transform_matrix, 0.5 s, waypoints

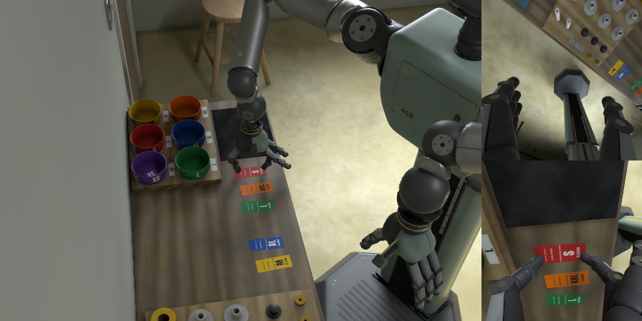R 289 -404 844, 0 2 -100, -85 53 1, 58, tips 0 -39 145, 23 103 129, 0 37 147, -23 102 130. L 448 185 1183, 0 0 -100, 0 -100 0, 126, tips 0 76 145, 23 -74 147, 0 -74 147, -23 -74 147. Base. Camera 1073 473 2172, -43 -51 -74, -76 65 0
right matrix: -0.530 -0.848 -0.004 0.289 -0.848 0.530 0.016 -0.404 -0.012 0.012 -1.000 0.844; gripper: 0.058; thumb: 0.000 -0.039 0.145; index: 0.023 0.103 0.129; middle: 0.000 0.037 0.147; ring: -0.023 0.102 0.130
left matrix: 1.000 0.002 -0.003 0.448 0.002 -1.000 0.000 0.185 -0.003 0.000 -1.000 1.183; gripper: 0.126; thumb: 0.000 0.076 0.145; index: 0.023 -0.074 0.147; middle: 0.000 -0.074 0.147; ring: -0.023 -0.074 0.147
base: 0.000 0.000 0.000

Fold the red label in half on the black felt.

right matrix: -0.530 -0.848 -0.001 0.288 -0.848 0.530 0.004 -0.404 -0.003 0.002 -1.000 0.838; gripper: 0.059; index: 0.023 0.103 0.128; ring: -0.023 0.103 0.129
left matrix: 1.000 0.002 -0.002 0.448 0.002 -1.000 -0.001 0.186 -0.002 0.001 -1.000 1.183
